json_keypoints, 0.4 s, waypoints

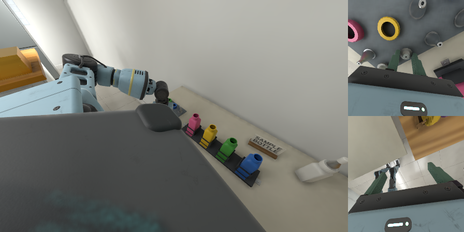R 352 -363 251, 0 -1 -100, 0 -100 1, 110. L 328 506 30, -1 1 -100, 80 -60 -1, 32. Base. Head 58 47. Camera 133 68 559, 36 59 -73, 85 -52 0
{"right": {"points": [352.0, -362.1, 371.0, 352.3, -297.8, 250.6, 352.4, -427.8, 251.4]}, "left": {"points": [328.6, 504.6, 150.2, 348.3, 490.1, 29.9, 306.9, 521.0, 30.5]}, "base": [0.0, 0.0, 0.000], "head": [1.020, 0.812]}

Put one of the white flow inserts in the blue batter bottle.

{"right": {"points": [352.5, -362.5, 370.6, 352.6, -297.4, 250.7, 352.4, -427.4, 250.6]}, "left": {"points": [328.6, 504.1, 150.8, 341.2, 495.5, 30.6, 314.3, 515.6, 31.1]}, "base": [0.4, -0.2, 0.000], "head": [1.010, 0.812]}
